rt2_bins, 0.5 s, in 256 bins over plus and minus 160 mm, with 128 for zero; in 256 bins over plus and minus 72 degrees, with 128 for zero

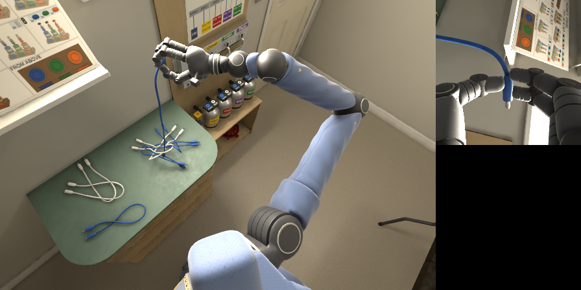R 684 -297 1449, 79 59 -18, 14 12 98, 7, tips 0 -17 157, 15 10 160, -15 16 159. Base. Camera 155 -29 1950, 32 -36 -88, -69 -72 5

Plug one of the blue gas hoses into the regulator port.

0 127 127 131 128 128 128 255 128 128 128 128 128 128 128 128 128 128 128 128
